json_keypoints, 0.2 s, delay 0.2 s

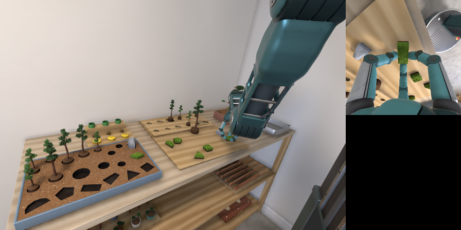R 216 -483 64, 0 0 -100, -6 100 0, 24, tips 0 -22 152, 18 10 151, -16 9 151. Base. Camera 94 365 477, 46 -81 -37, -84 -53 10
{"arm": {"points": [216.8, -483.3, 184.3, 217.6, -505.2, 64.3, 215.1, -461.3, 64.3], "thumb": [0.0, -21.9, 151.6], "index": [17.6, 10.2, 151.2], "middle": [-16.0, 9.3, 151.1]}, "base": [0.0, 0.0, 0.000]}

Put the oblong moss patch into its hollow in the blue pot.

{"arm": {"points": [263.3, -392.1, 192.4, 262.6, -405.8, 72.3, 260.6, -377.2, 72.5], "thumb": [0.0, -15.4, 148.6], "index": [10.2, 5.7, 147.8], "middle": [-9.2, 5.4, 147.9]}, "base": [-0.1, 0.0, 0.000]}
